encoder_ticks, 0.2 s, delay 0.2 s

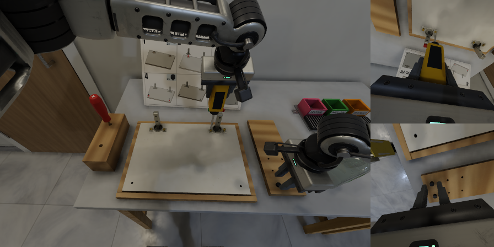R joints 59 77 -83 137 -112 79 -27, 273 -267 894, 0 0 -100, 100 -1 0, 25. L joints 104 -3 -102 80 -94 77 -96, 473 -93 1033, 34 0 -94, 1 100 1, 42. Torso joints 451. Base. Head 0 50. Camera 116 1 1320, 64 0 -76, 0 -100 0
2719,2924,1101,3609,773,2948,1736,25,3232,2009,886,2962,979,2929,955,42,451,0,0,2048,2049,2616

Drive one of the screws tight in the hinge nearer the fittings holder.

2720,2923,1102,3607,775,2948,1734,25,3223,2008,878,2961,971,2918,959,32,451,0,0,2048,2049,2616
